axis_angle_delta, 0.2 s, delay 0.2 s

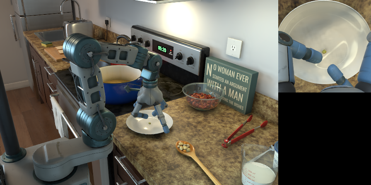R 472 10 26, 0 0 -100, 100 -1 0, 21, tips 0 -19 127, 124 0 138, 0 21 127, -124 0 138. Camera -44 -804 603, 45 79 -42, 87 -50 -1

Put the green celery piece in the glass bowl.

position: -0.1 0.0 -1.0; gripper: 2.0; thumb: 0.0 -0.1 0.0; index: 0.0 0.0 0.0; middle: 0.0 -0.2 0.0; ring: 0.0 0.0 0.0
